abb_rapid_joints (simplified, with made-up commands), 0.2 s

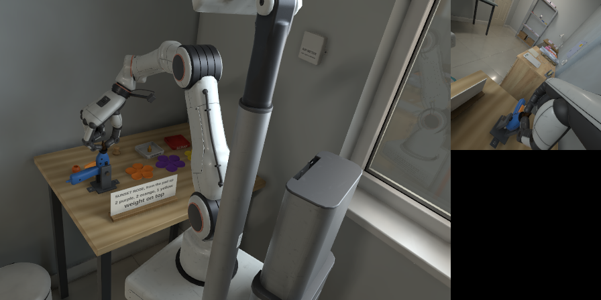R joints 23 23 93 11 90 -144, 583 -86 156, 1 -1 -100, 17 99 0, 1, tips 25 50 154, 26 81 156, 9 64 89, -14 60 80, -31 60 72. Torso joints 447. Base. Camera -293 641 859, 42 -75 -50, -81 -56 16
MoveAbsJ [23.1,23.4,93.1,10.6,90.3,-143.6], v10, fine, tool0;
g_MoveTo 1.2;
Set_thumb [24.8,50.3,153.8];
Set_index [25.7,81.3,156.2];
Set_middle [9.4,64.2,88.9];
Set_ring [-14.4,60.3,79.6];
Set_little [-31.3,59.7,72.4];
Set_torso [447.0];
Set_base [0.0,0.0,0.0];

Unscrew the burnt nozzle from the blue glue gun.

MoveAbsJ [20.7,30.5,82.9,-2.5,106.7,-161.3], v300, fine, tool0;
g_MoveTo 0.0;
Set_thumb [26.4,64.1,147.5];
Set_index [28.5,65.9,148.3];
Set_middle [9.4,64.3,88.8];
Set_ring [-14.7,60.6,79.2];
Set_little [-30.8,59.6,72.4];
Set_base [-0.1,0.2,0.0];
